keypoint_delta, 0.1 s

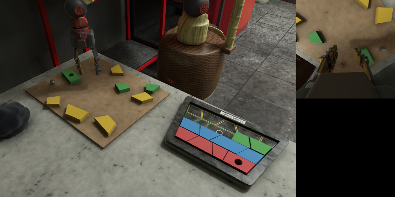R -252 608 929, 4 100 0, -99 4 -11, 60. Base. Camera 709, 1 64 77, 100 -2 0

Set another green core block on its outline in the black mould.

R459504523492502515497498487 B500500500
